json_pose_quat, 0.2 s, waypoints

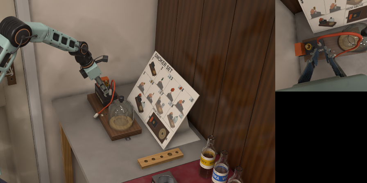R 628 237 146, 44 9 -90, 8 -99 -6, 25. Base. Camera 107 -1345 1261, 33 76 -56, 92 -38 3
{"arm": {"position": [0.628, 0.237, 0.146], "rotation": [0.040, -0.973, -0.033, -0.225], "gripper": 0.025}, "base": [0.000, 0.000, 0.000]}

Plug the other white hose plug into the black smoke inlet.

{"arm": {"position": [0.600, 0.208, 0.137], "rotation": [0.108, -0.983, 0.029, -0.146], "gripper": 0.031}}
